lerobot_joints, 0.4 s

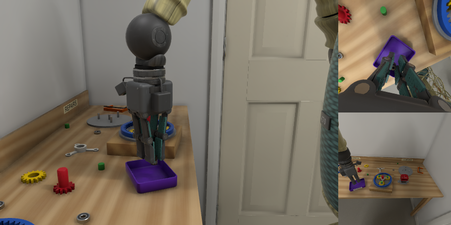R joints 151 -10 34 117 -16 -34 85, 555 96 65, 0 0 -100, -61 -79 0, 13. Torso joints 494. Camera 392 642 295, 21 -94 -25, -98 -22 0
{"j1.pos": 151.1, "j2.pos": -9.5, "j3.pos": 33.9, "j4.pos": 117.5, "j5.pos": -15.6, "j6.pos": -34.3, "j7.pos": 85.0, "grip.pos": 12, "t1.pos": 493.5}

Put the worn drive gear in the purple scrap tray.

{"j1.pos": 149.8, "j2.pos": -10.8, "j3.pos": 33.4, "j4.pos": 117.4, "j5.pos": -15.5, "j6.pos": -32.4, "j7.pos": 85.1, "grip.pos": 0, "t1.pos": 493.5}
